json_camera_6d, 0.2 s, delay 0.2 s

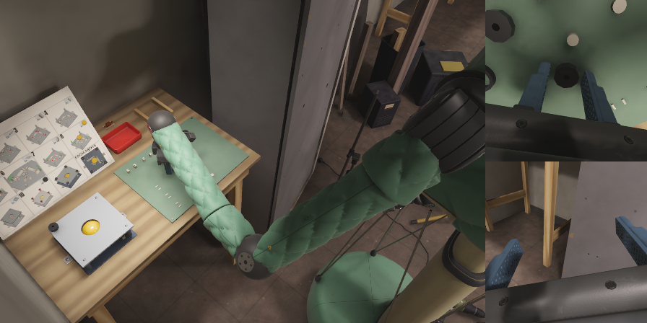R 513 122 1576, -98 -6 20, 12 -94 32, 110. L -253 16 1388, -2 63 78, -1 78 -63, 38. Base. Camera 1983, 3 -63 -78
{"right": {"position": [0.513, 0.122, 1.576], "rotation": [-0.167, -0.336, -0.927, 0.120, -0.940, 0.319], "gripper": 0.110}, "left": {"position": [-0.253, 0.016, 1.388], "rotation": [1.000, 0.026, 0.009, -0.015, 0.779, -0.627], "gripper": 0.038}, "base": [0.000, 0.000, 0.000]}

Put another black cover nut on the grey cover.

{"right": {"position": [0.513, 0.122, 1.575], "rotation": [-0.168, -0.337, -0.927, 0.120, -0.940, 0.320], "gripper": 0.110}, "left": {"position": [-0.253, 0.018, 1.390], "rotation": [1.000, 0.028, 0.007, -0.017, 0.779, -0.627], "gripper": 0.038}, "base": [0.000, 0.000, 0.000]}
